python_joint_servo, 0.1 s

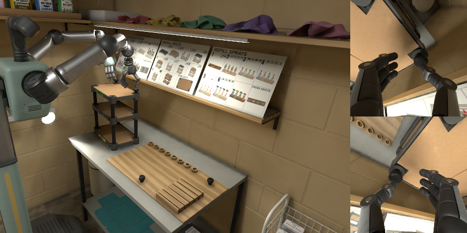R joints 125 15 -112 76 -71 30 24, 647 -53 1219, 20 17 -97, -64 77 0, 48, tips 0 -33 145, 23 32 147, 0 33 147, -23 32 146. L joints 125 29 -119 72 -74 34 -5, 672 216 1217, 18 -19 -97, 75 66 1, 47, tips 0 33 145, 23 -32 147, 0 -32 147, -23 -32 147. Torso joints 798. Base. Camera -201 -1362 1619, 65 66 -37, 73 -68 6
right.servo_j([2.177, 0.263, -1.955, 1.325, -1.236, 0.519, 0.423])
right.gripper.move(0.048)
right.move_thumb(0.000, -0.033, 0.145)
right.move_index(0.023, 0.032, 0.147)
right.move_middle(0.000, 0.033, 0.147)
right.move_ring(-0.023, 0.032, 0.146)
left.servo_j([2.189, 0.504, -2.071, 1.249, -1.284, 0.585, -0.087])
left.gripper.move(0.047)
left.move_thumb(0.000, 0.033, 0.145)
left.move_index(0.023, -0.032, 0.147)
left.move_middle(0.000, -0.032, 0.147)
left.move_ring(-0.023, -0.032, 0.147)
torso.move(0.798)
base.move(0.000, 0.000, 0.000)

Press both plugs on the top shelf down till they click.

right.servo_j([2.160, 0.265, -1.953, 1.335, -1.226, 0.500, 0.432])
right.gripper.move(0.049)
right.move_thumb(0.000, -0.034, 0.145)
right.move_middle(0.000, 0.032, 0.147)
left.servo_j([2.172, 0.517, -2.064, 1.272, -1.269, 0.563, -0.072])
left.gripper.move(0.048)
left.move_index(0.023, -0.032, 0.146)
